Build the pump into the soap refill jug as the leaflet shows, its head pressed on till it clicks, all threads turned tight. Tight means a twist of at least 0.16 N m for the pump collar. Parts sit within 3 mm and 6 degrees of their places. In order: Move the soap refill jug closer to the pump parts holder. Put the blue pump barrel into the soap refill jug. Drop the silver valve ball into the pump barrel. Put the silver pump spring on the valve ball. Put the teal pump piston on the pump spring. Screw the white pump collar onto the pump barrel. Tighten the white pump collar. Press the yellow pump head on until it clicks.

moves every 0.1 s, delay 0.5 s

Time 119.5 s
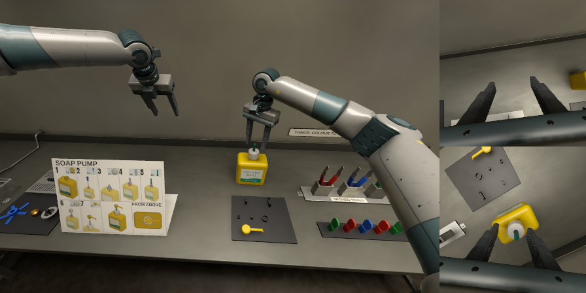C539 R538608386500600500423500564060e598556330 L446577403503591542600500494075e382510316

R495514468499477500500
R495516469499477501500
R495517470499477501500
R495519470500477500500
R494520470500477500500
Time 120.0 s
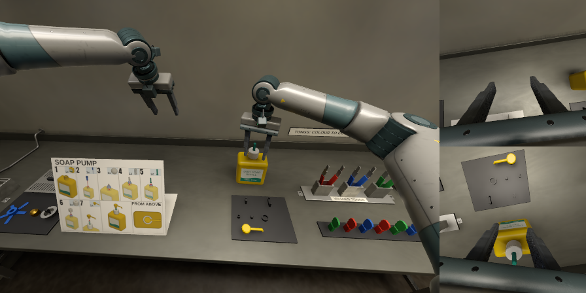C539 R535610372501600500406500534060e605554327 L446576403503591542600500494075e382510316

R495521471500477500500
R495521471499477500500
R495521471499477500500
R495521471500477500500
R495521471500477500500
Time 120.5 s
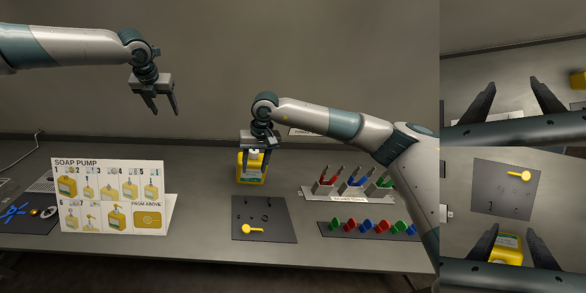C539 R532617359500600500400500499060e609559325 L446576403503591542600500494075e382510316

R495521470500477500500
R495520471499477500500
R495521471499477500500
R495521471500477501500
R495522472500477501500e498510498
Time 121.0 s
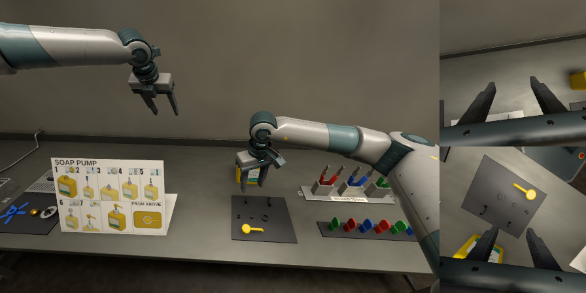C539 R530627347501600500406501465060e610565323 L446576403503591542600500494075e382510316

R496523473500477500500e498512498
R496524477500477500500e497514498
R496527480500477500500e497516498
R497527485499478500500
R499525490499481500500
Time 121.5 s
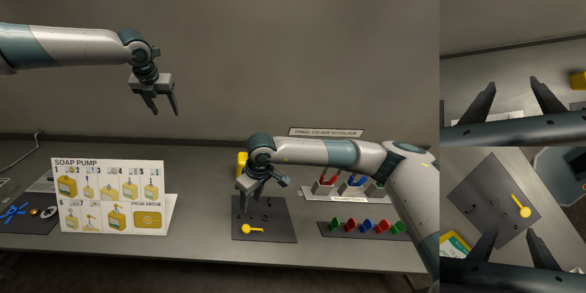C539 R527636335500600500425500434060e611571322 L446576403503591542600500494075e382510316

R500518494500486500500
hold
hold
hold
R500501499
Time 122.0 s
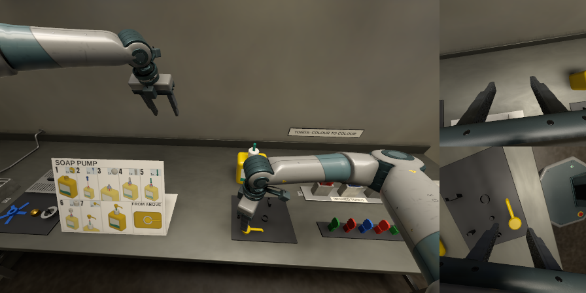C539 R525648326501600500451500413060e609577322 L446577403503591542600500494075e382510317

R500505499
R500511498
R500518498
R500522498500500501500
R500521499
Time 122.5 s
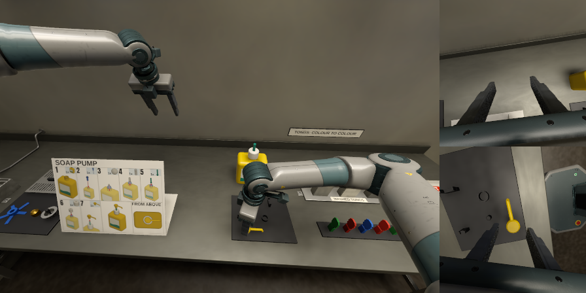C539 R525652325501600500460500408060e609579321 L446576403503591542600500494075e382510317

R501517499
R501510499
hold
R500500499
hold
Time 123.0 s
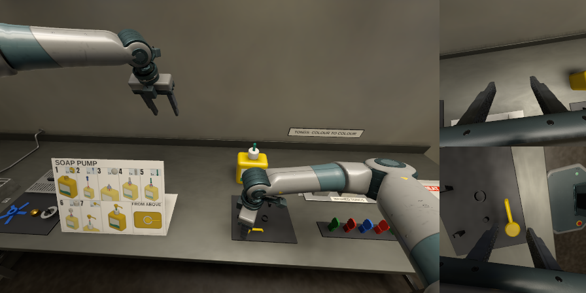C539 R525659325500600500460500409060e609583320 L446576403503591542600500494075e382510316

hold
R500500499500500500460
hold
hold
hold
hold
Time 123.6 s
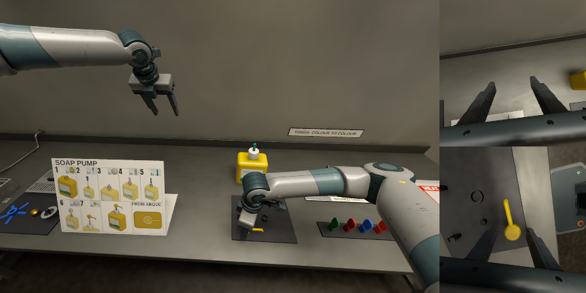C539 R525662325500600500459500409060e609586319 L446576403503591542600500494075e382510317

hold
R501494499
R501485499
R501471500
R501457503500501500500
R502447510
R505443520e504460508
R508443531500501500500
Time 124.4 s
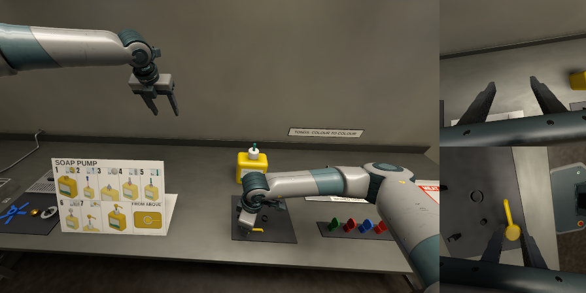C539 R525662325500600500460500409032e609586319 L446576403503591542600500494075e382510317

R510446540
R511448545500502500500
R511450547
R511450547
R511450547500501500500
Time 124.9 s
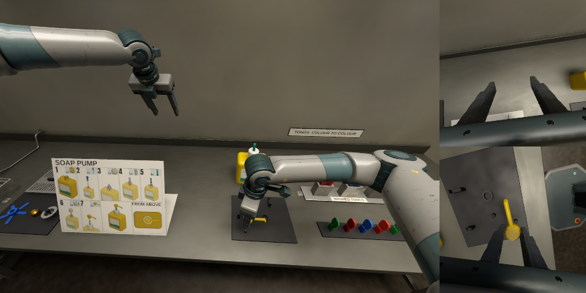C539 R526644328500600500459500409032e611575321 L446576403503591542600500494075e382510317

R512451547
R512452548501502500500
R512456551
R513462555
R514471558501501499500
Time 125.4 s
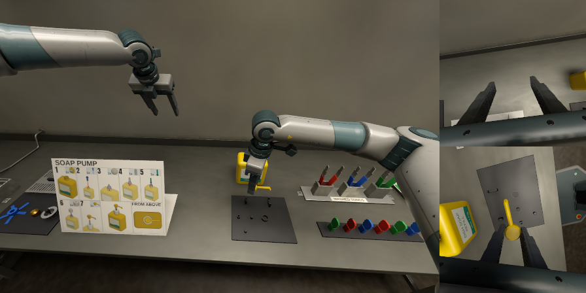C539 R530622348499600499457499410032e612559323 L446577403503591542600500494075e382510316

R514480559501501499500
R513488552
R511495541501501499500
R508498526
hold
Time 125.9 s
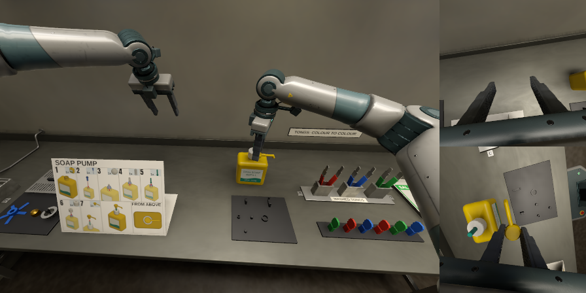C539 R536602370499600499455499411032e607548325 L446576403503591542600500494075e382510316

hold
hold
R501500499
hold
hold
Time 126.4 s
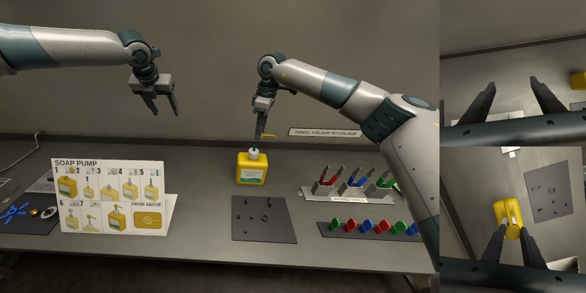C539 R541597391500600499454499411032e598544329 L446577403503591542600500494075e382510316

hold
R496506501
R492513502
R492519503
R494519502501499501500
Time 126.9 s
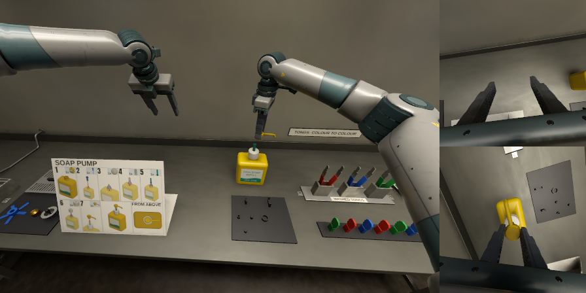C539 R541597392500600500454500411032e598544329 L446576403503591542600500494075e382510316

R497516500
R499511499
R500506498500500500500
hold
hold
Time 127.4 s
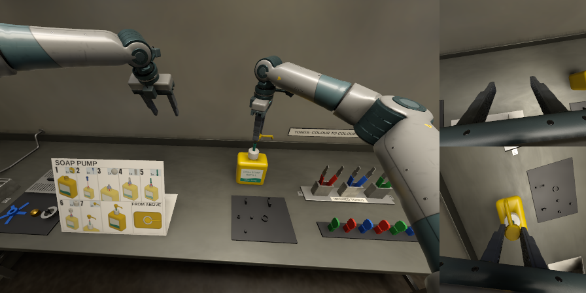C539 R539601393500600499454500411032e596546330 L446576403503591542600500494075e382510316

R501501499
hold
hold
R502503498500500499500
R502507498500500498500
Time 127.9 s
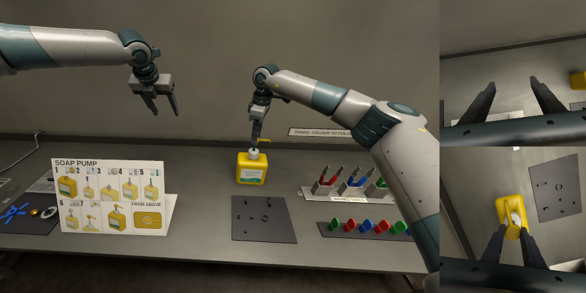C539 R538605393500600500455500411032e596549331 L446576403503591542600500494075e382510316

R502510498
R501513499
R501515499
R501516499
R502518499
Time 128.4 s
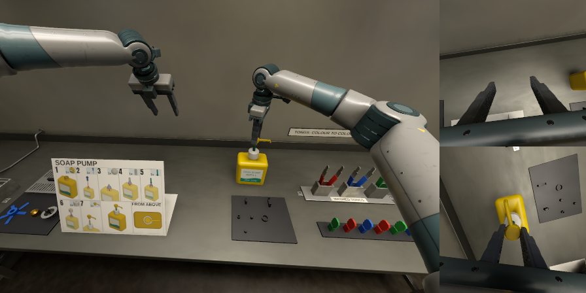C539 R539606393500600500455500411032e596549331 L446576403503591542600500494075e382510316

R502519499
hold
R502514498
R503507498499500501500
R504501498499500502500
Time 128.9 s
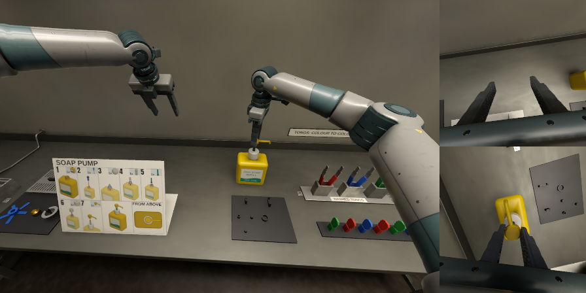C539 R539607394501600501455501411032e595549332 L447576403503591542600500494075e382510317

R503500498
R503500498
hold
hold
hold
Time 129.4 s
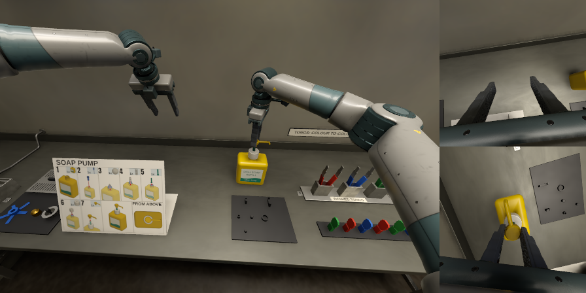C539 R539608394501600501455501411032e595550332 L447577403503591542600500494075e382511317

hold
R501500498500500500540
R501500498500500500540
R501499499500500500528
hold
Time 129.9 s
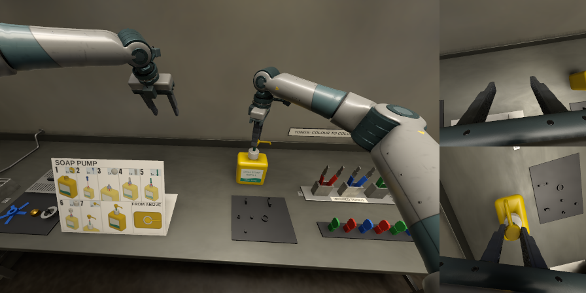C539 R539608393499600500455500411032e597550330 L446576403503591542600500494075e382510316

R500495499
R500488498
R501477498
R501465496
R500458493
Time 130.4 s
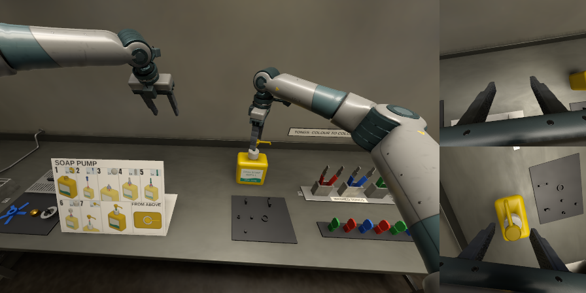C539 R539608393499600500455500411075e597550330 L446576403503591542600500494075e382510316

R499455488
R499460486
R500469487e502479496
R501481490e501483497
Re500489498
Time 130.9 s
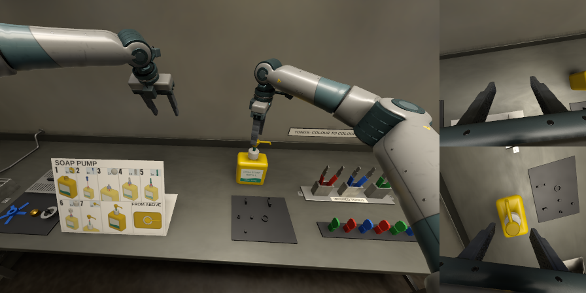C539 R539600393500600500455500411075e596547330 L446576403503591542600500494075e382510316

R501496497
hold
hold
hold
hold
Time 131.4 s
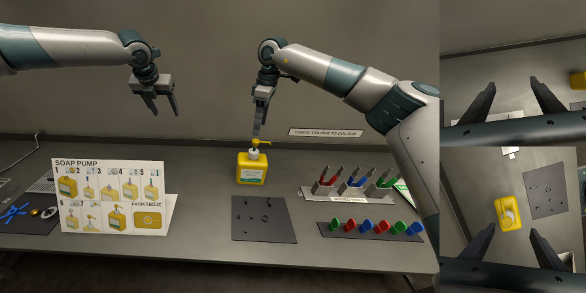C539 R539586388500600500455500411075e598537329 L446577403503591542600500494075e382510316

hold
hold
hold
hold
hold
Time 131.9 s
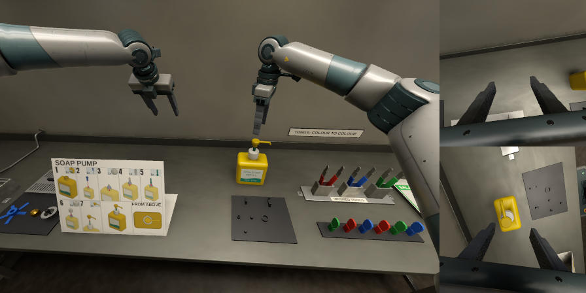C539 R539586388500600500455500411075e598536328 L446577403503591542600500494075e382510316

hold
hold
hold
hold
hold
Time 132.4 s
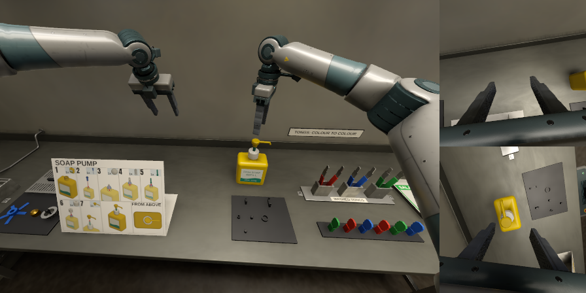C539 R539586388500600500455500411075e598536328 L446577403503591542600500494075e382510316

done
